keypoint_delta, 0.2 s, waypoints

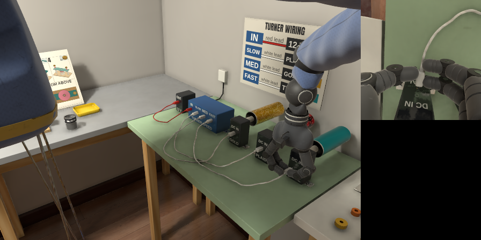R 306 535 692, 0 100 0, -65 0 76, 5, tips 0 -15 158, 15 11 159, -15 14 159. Base. Camera 586, -1 45 89, 100 2 0

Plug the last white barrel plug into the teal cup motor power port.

R504502503497499505503499497t500516490i500488494m500486493 B500500500
